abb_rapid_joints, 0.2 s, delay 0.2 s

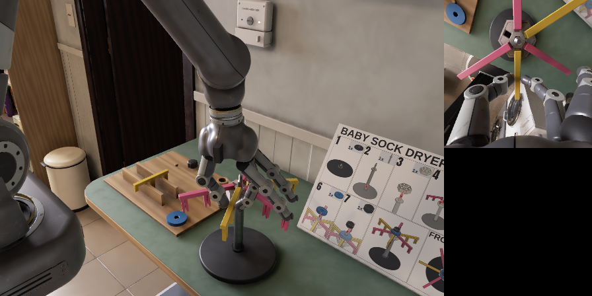R joints -24 17 -41 131 5 39 27, 453 -108 1057, 4 -7 -100, 44 -90 8, 12, tips 0 -19 175, 30 117 163, 0 16 178, -30 117 163. Torso joints 876. Base. Camera -2 -524 1497, 63 62 -46, 70 -71 1
MoveAbsJ [-24.4,17.5,-40.9,130.7,4.9,38.8,26.9], vmax, fine, tool0;
g_MoveTo 11.9;
Set_thumb [0.0,-19.5,175.4];
Set_index [30.3,116.5,163.3];
Set_middle [0.0,15.7,177.9];
Set_ring [-30.3,116.5,163.2];
Set_torso [876.1];
Set_base [0.0,0.0,0.0];

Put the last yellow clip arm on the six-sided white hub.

MoveAbsJ [-26.3,15.1,-42.5,130.3,1.4,41.3,28.2], vmax, fine, tool0;
g_MoveTo 13.9;
Set_thumb [0.0,-19.4,175.1];
Set_index [30.3,122.7,159.0];
Set_middle [0.0,17.7,177.5];
Set_ring [-30.3,122.7,158.9];
Set_base [0.1,0.0,0.0];
